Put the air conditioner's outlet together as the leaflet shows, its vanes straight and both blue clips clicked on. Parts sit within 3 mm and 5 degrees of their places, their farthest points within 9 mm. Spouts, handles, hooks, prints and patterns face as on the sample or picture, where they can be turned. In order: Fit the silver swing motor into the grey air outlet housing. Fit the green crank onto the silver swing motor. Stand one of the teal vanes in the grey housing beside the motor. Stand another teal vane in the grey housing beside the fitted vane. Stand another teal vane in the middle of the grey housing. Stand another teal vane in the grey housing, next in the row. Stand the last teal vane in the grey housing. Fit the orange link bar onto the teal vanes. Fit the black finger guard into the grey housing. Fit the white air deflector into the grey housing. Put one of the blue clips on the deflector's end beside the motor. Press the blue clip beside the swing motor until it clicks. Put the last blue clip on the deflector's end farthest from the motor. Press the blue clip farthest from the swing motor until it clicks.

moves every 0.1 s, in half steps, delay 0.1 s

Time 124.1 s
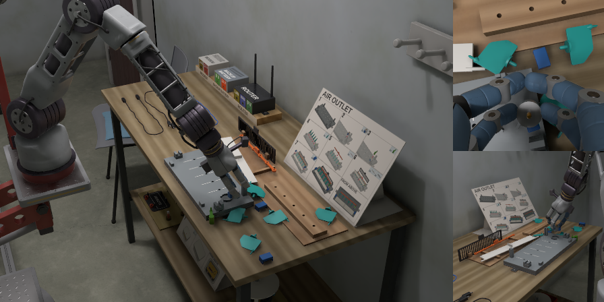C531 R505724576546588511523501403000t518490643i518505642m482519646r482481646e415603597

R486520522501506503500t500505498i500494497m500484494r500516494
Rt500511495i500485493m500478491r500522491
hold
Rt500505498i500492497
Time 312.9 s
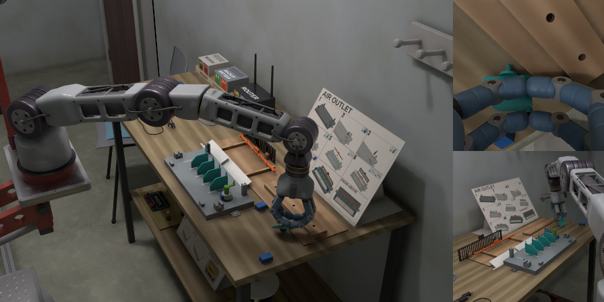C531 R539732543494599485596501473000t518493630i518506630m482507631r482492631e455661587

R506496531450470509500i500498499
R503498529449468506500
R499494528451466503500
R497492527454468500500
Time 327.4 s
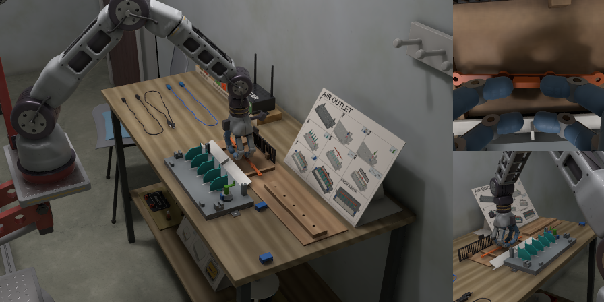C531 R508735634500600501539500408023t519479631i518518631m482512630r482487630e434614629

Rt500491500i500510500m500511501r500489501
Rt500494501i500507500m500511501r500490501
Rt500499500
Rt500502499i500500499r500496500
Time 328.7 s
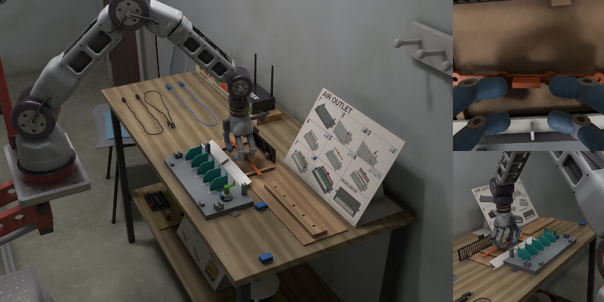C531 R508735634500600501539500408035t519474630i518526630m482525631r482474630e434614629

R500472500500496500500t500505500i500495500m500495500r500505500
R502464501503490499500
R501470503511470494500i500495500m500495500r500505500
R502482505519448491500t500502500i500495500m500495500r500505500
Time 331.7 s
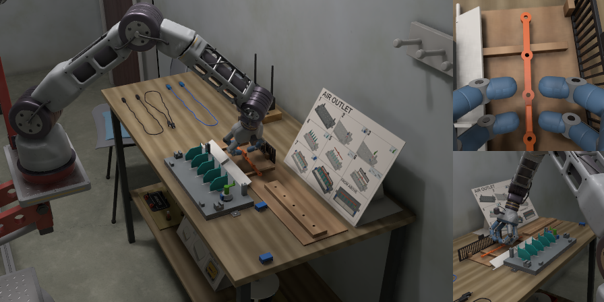C531 R510733640486586549593495535018t519483630i518517630m482517630r482483630e443624617

hold
R500500500
Rt500502500i500499500m500499500r500501500
Rt500505500i500496500m500495500r500504500
hold
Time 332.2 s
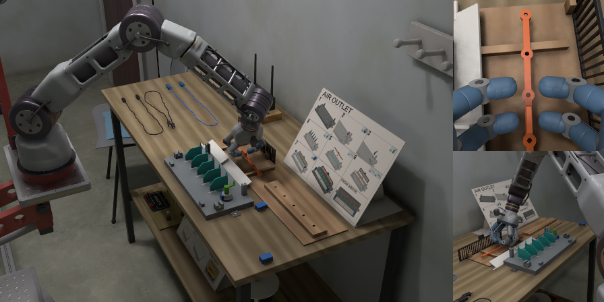C531 R510734640486586549593495535017t519483630i518517630m482517630r482483630e443624617

Rt500504500i500496500m500495500r500504500
Rt500503500i500495500m500495500r500504500
Rt500503500m500495500r500504500
Rt500503500i500495500m500495500r500504500
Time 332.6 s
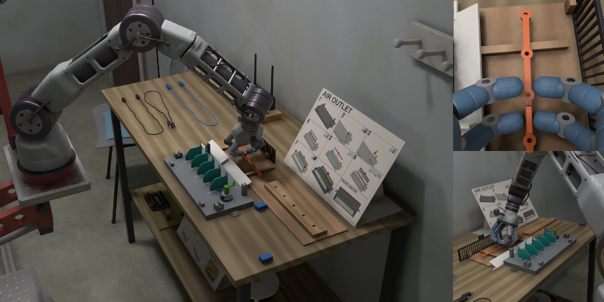C531 R510734640486586549593495535008t519488630i518512630m482511630r482488630e443624617

Rt500503500i500495500m500495500r500505500
Rt500504500i500495500m500501500r500499500
Rt500504500i500496500r500499500
Rt500499500i500499500m500498499r500502499
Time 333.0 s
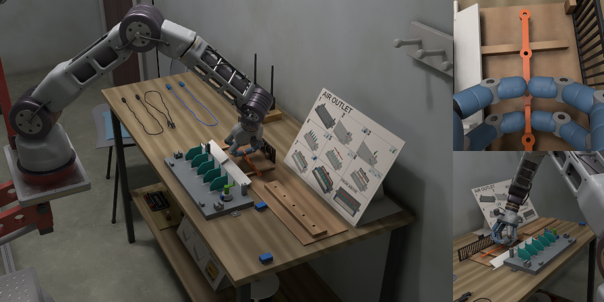C531 R510734640486586548593495535000t519492631i518507630m482508631r482490631e443624617

Rt500500499i500497498m500495498r500505498
hold
R500498500t500504497i500493496m500491496r500509496
R500494500t500506496i500491494m500488493r500511494
R500484500t500502499i500498499m500495498r500505498
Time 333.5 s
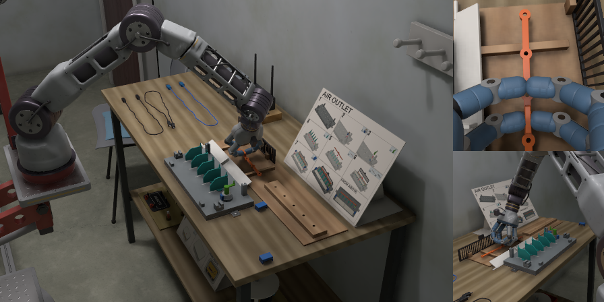C531 R510734640486586549593495535000t519492630i518505630m482508631r482490630e443624617

R500476500m500496498r500504498
R500474500
R500480500
R500488500t500501499i500499499
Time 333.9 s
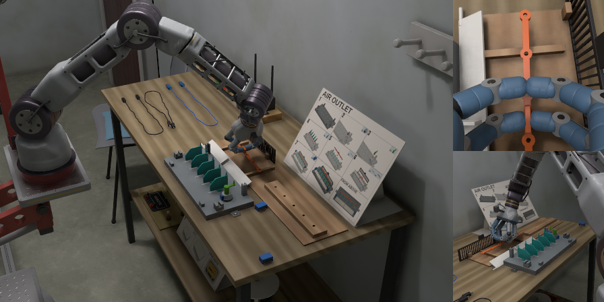C531 R510730640486586548593495535000t519493630i518505630m482508631r482490631e441622617

R500496500
hold
Ri500498499
hold
R498492499
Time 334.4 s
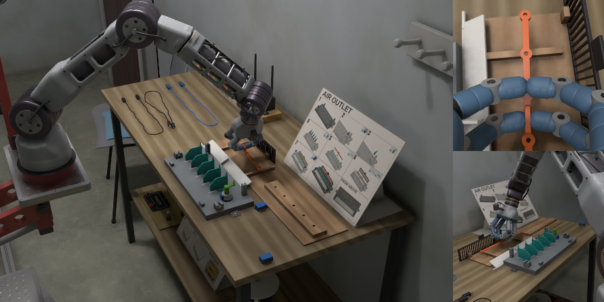C531 R510728640486586549593495535000t519492630i518506630m482508631r482490631e441621617

R499478497499500497500
R493454491497498492500
R484428482497496488500
R478418475491484481500
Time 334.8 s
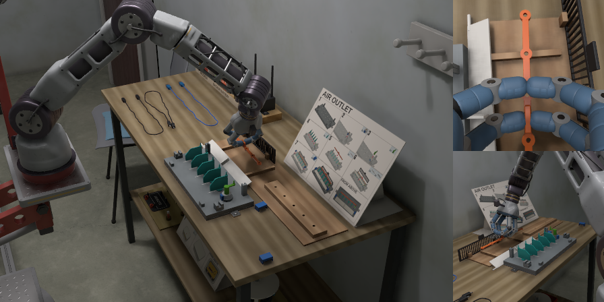C531 R509722639489587547593493536000t519492630i518506630m482508631r482490631e438618617

R476432474483464473500
R475452476478448471500
R478466475475442472500
R479472473475440476500
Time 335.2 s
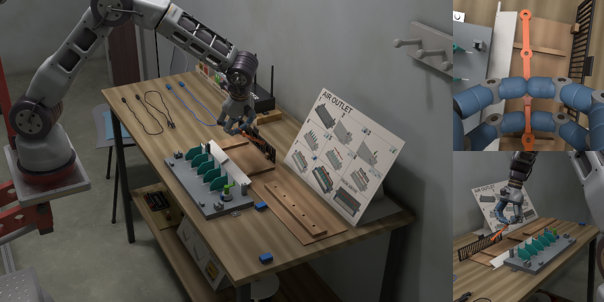C531 R505710634495593535578482560000t519492630i518506630m482508631r482490631e427607618

R481476474475438478500
R482480477475438483500
R484484478474438484500
R484488476473438486500
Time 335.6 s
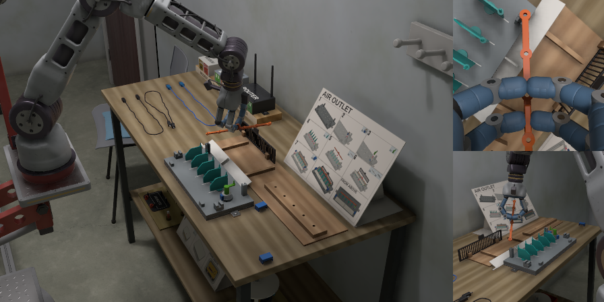C531 R501705628498599517543486589000t519492630i518506630m482508631r482490631e419601621

R484486476475436487500
R486490477475436492500
R486492477475436493500
R487496479473436497500
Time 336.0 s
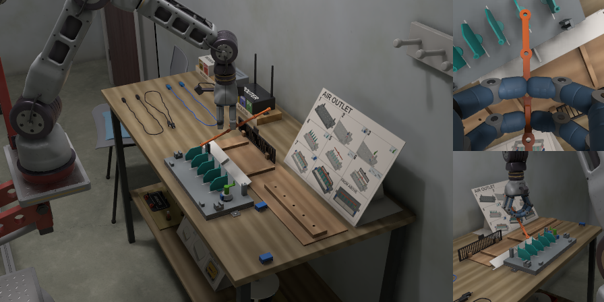C531 R498703622503600499499501600000t519492630i518506630m482508631r482490631e413597623

R487496479475436498500
R490498478474436500500
R487498479475436502500
R489500480473436506500
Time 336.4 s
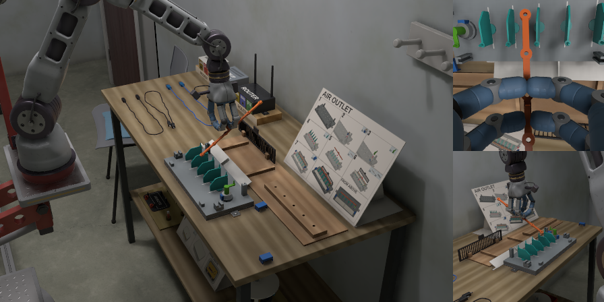C531 R496702617509598484455519587000t519492630i518506630m482508631r482490631e409595625

R491502481474436509500
R491502481474436509500
R493504482474436509500
R490506483476436511500
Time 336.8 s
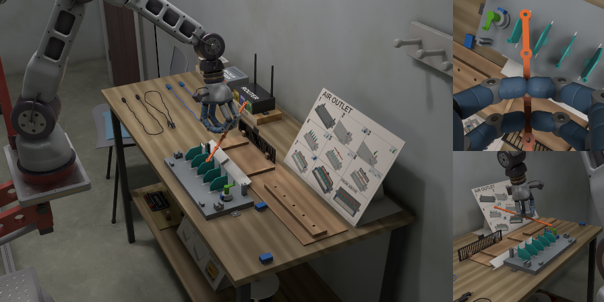C531 R494703613514595471421528555000t519492630i518506630m482508631r482490631e406593626

R492508483474438515500
R492508483474438515500
R494512484475438518500
R494514484474438519500
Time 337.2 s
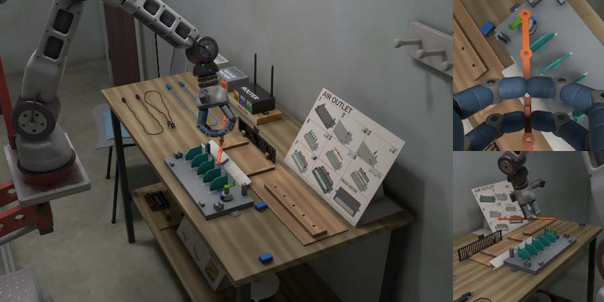C531 R493704609520590462404526510000t519492630i518506630m482508631r482490631e404593627

R495520487475440522500
R493528486478446521500
R494542484482454523500
R493548486488470519500
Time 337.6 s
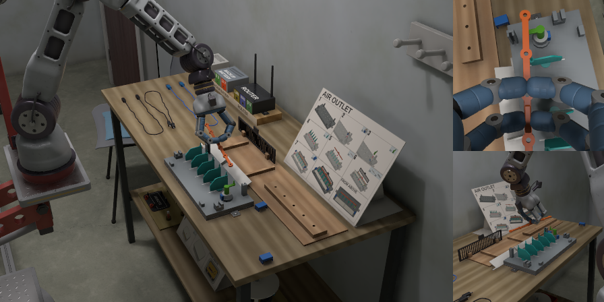C531 R492709606524586456406510468000t519492630i518506630m482508631r482490631e405593628

R495546491494486515500
R498530495
R499516497
hold
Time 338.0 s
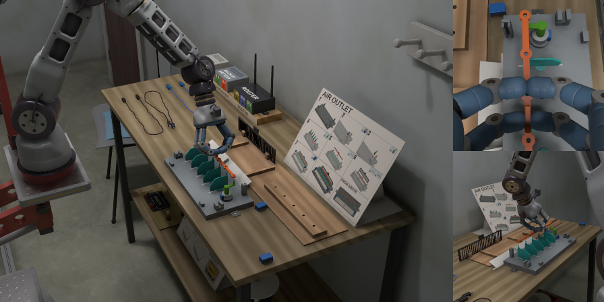C531 R491717604521586454409500458000t519492630i518506630m482508631r482490631e411596628

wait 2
R502504501
R503506499
R503510497
R503512497
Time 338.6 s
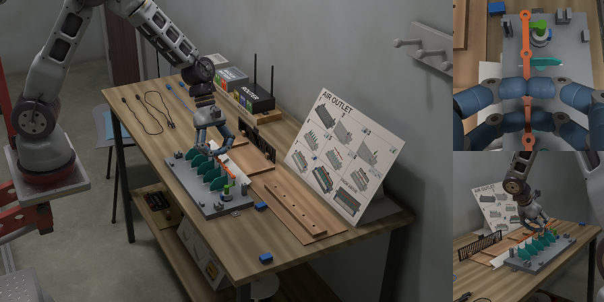C531 R491718604521586454409500458000t519492630i518506630m482508631r482490631e412596628

R503514499
R500512500
R500512500
R500512500
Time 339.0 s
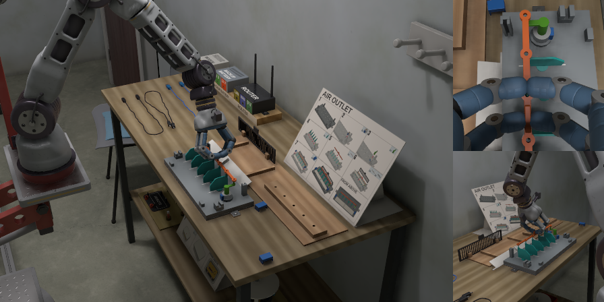C531 R492720604521586454409500458000t519492630i518506630m482508631r482490631e413598628

R500510500
R500508500
hold
hold
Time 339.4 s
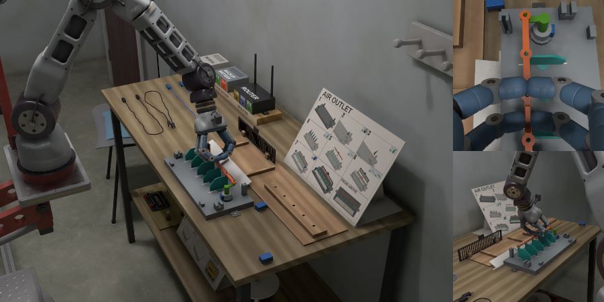C531 R492722604521586454409500458000t519492630i518506630m482508631r482490631e415598628

hold
hold
Rr500504498
Rt500498500i500502500m500500499r500501499
Rt500494501i500507501m500505500r500496500
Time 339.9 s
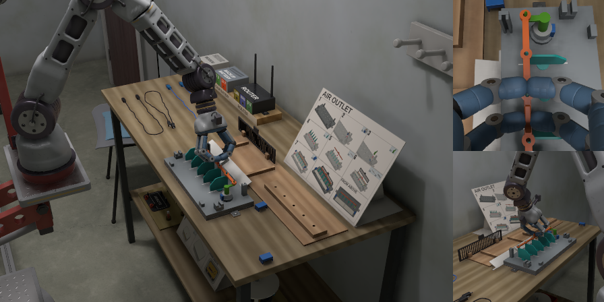C531 R492722604521586454409500458000t519492630i518506630m482508631r482490631e415599628

Rt500492502i500510501m500508500r500494500
Rt500493501m500508500r500494500
Rt500496500m500505500
hold
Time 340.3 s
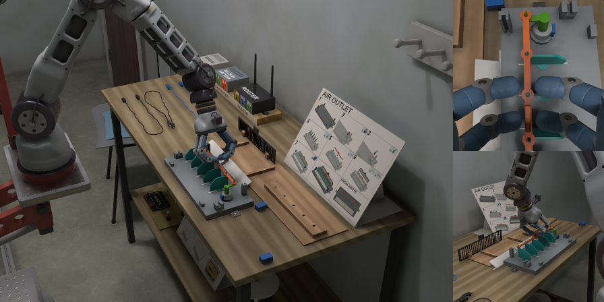C531 R492722604521586454409500458014t519484631i518515631m482515631r482485631e415598628

hold
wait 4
R500494500
R500486500
R500470500
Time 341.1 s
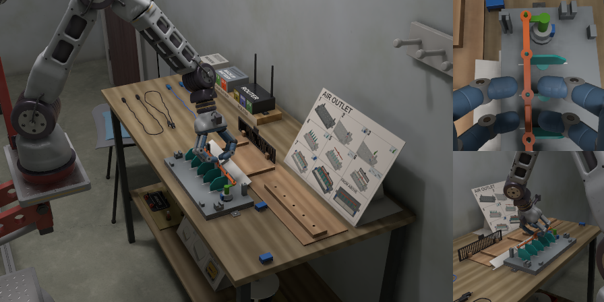C531 R492722604521586454409500458016t519483631i518516631m482516631r482483631e415598628

R500460500
R500458500
R500468500
R500482500
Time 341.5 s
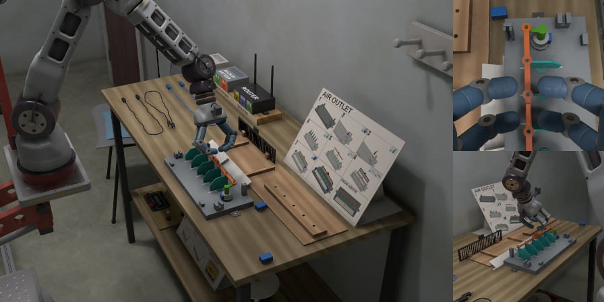C531 R492714604521586454409500458016t519483631i518516631m482516631r482483631e410596628

R500492500
hold
hold
Rt500498502i500503502m500502502r500498502
Rt500487510i500515511m500514511r500486511
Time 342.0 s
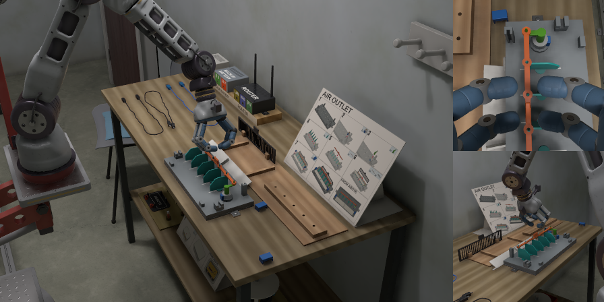C531 R492713604521586454409500458016t519483631i518516631m482516631r482483631e409595627

Rt500468517i500536517m500535517r500465517
Rt500455514i500545514m500545514r500455514
Rt500459506i500540506m500540506r500460506
Ri500526500m500526500r500474500
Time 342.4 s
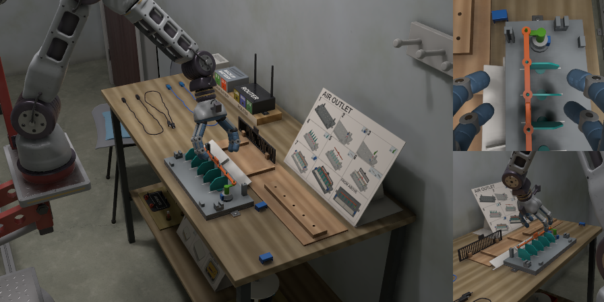C531 R492713604521586454409500458091t519446648i518553649m482553649r482447649e409595627

Rt499486498i500515498m500515498r500485498
hold
Rr500497499
Rt500499500
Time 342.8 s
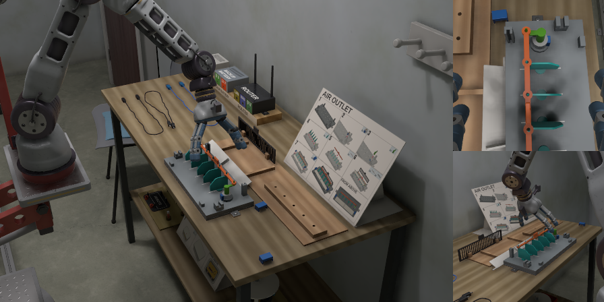C531 R492713604521586454409500458126t518426647i518574647m482573647r482426647e409595627

Rt500508500i500498500m500498500r500502500
R503496503t500511500i500494500m500494500r500506500
R505490509t500512500i500491500m500491500r500509500
R510484517498500499500t500509500i500490500m500490500r500510500
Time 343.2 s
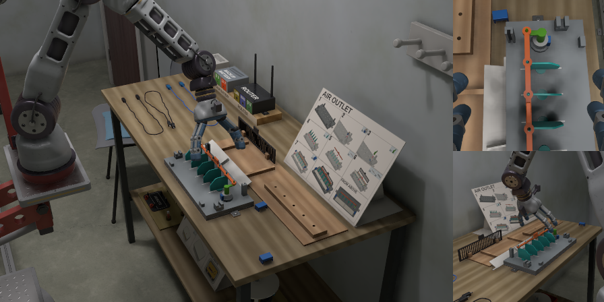C531 R492712604521586454409500458119t518435647i518570647m482570647r482430647e409595627

R516482524496500498500t500507500i500490500m500490500r500510500
R521484531496500498500t500505500i500490500m500490500r500511500
R524486534496500498500t500504500i500490500m500490500r500511500
R525490539496500498500t500504500i500490500m500490500r500511500
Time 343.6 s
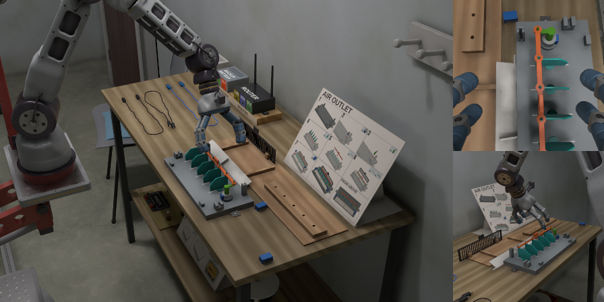C531 R495709610522585453409500458098t518444647i518557647m482557647r482443647e409595630

R525490539496500498500t500505500i500490500m500490500r500511500
R525492539496500498500t500506500i500490500m500490500r500511500
R525494539496500498500t500507500i500489500m500489500r500511500
R526496540t500508500i500489500m500489500r500511500
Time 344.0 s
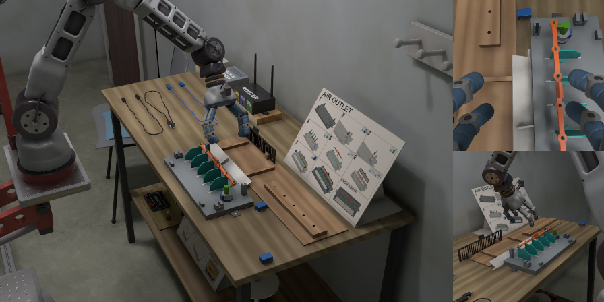C531 R500707618523584450409500459080t518450647i518546647m482546647r482456647e412597634

R525496539497500497500t500508500i500489500m500489500r500512500
R525498539t500508500i500489500m500489500r500512500
R525498539496500498500t500508500i500488500m500488500r500512500
R525500539496500498500t500509500i500488500m500488500r500512500
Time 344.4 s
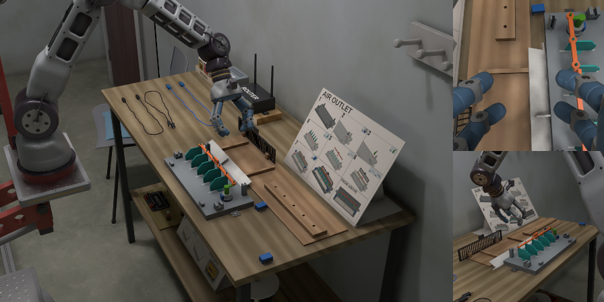C531 R505706626524583449409501459058t518459647i518533647m482533647r482469647e415599638

R525502539496500498500t500510499i500488499m500488499r500512499
R526500540t500511499i500494499m500494499r500506499
R526502540496500498500t500511500i500494500m500494500r500505500
R525502539t500511500i500496500m500496500
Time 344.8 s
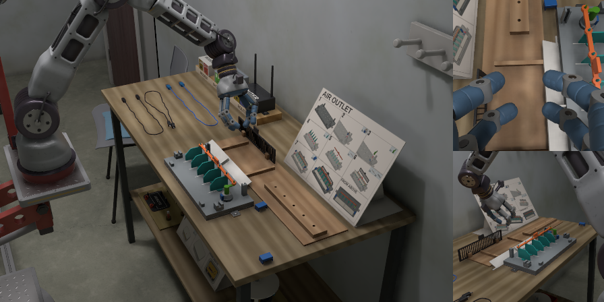C531 R510706634525581447409500459034t518471646i518522647m482522647r482480646e419603642

R525506539496500498500t500501500i500497499m500497499r500503499
R525506537497500497500t500508498i500484495m500484495r500515495
R525508539t500502500i500499500m500499500r500501500
R525506539496500498500t500504500i500501501r500498501
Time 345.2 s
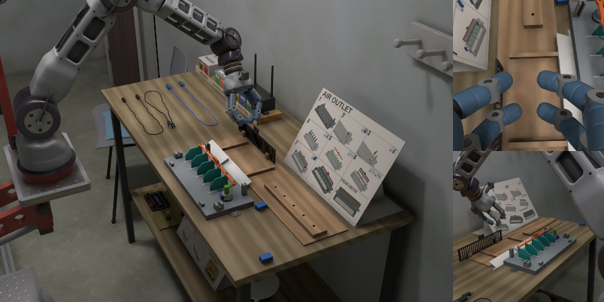C531 R515707642526579445409501459017t518480646i518513645m482513645r482488645e423607647

R525510539496500498500t500501500i500501501m500501501r500498501
R525512539496498498500t500502501i500503501m500503501r500496501
R524514534497498497500
R521516533496500498500
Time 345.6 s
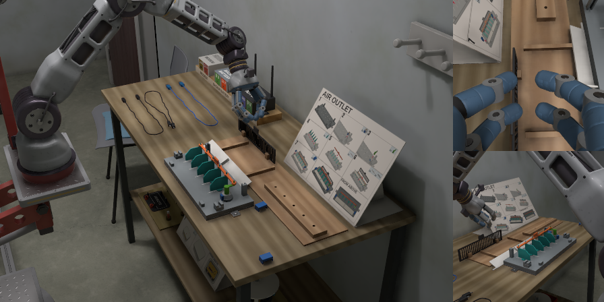C531 R520709649527578443409501458017t518482646i518515646m482515646r482485646e427612652

R517518527496500498500
R512516518
R507510509
R503506503
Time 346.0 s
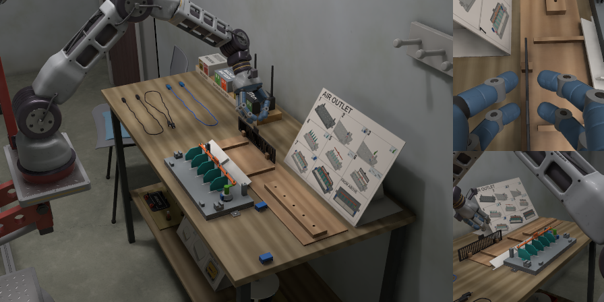C531 R523712654527577442409501458018t518483647i518517647m482517647r482483646e431618656

hold
R500500500
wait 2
R500506500
R500514500
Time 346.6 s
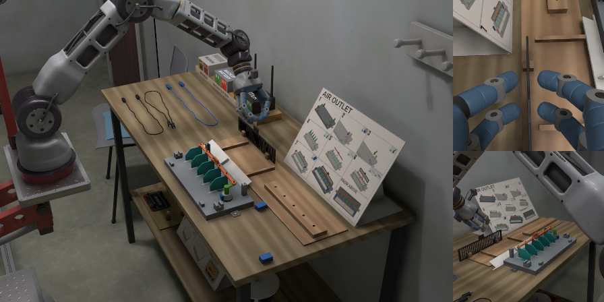C531 R523713654528577442409501458018t518483647i518517647m482517647r482483646e431618657

R500524500
R499530502
R499528502
R500520500
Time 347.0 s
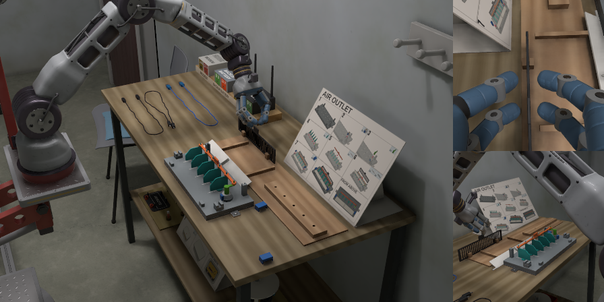C531 R523717654528577442409501458018t518483647i518517647m482517647r482483646e432620657

hold
R502502501
Rt500502500i500499500m500499500r500501500
Rt500505500i500496500m500496500r500504500
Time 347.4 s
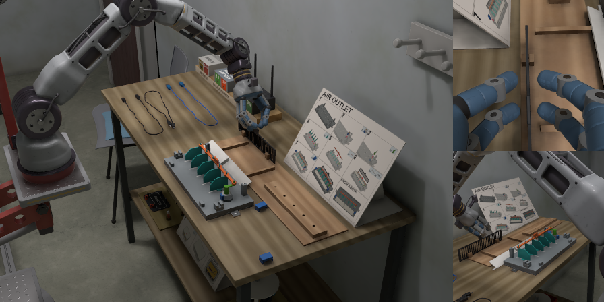C531 R523719655528577442409501458018t518483647i518517647m482517647r482483646e433621658

Rt500506500i500495500m500495500r500505500
Rt500506500i500495500m500495500r500505500
Rt500506500i500495500m500495500r500505500
Rt500506500i500495500m500495500r500505500
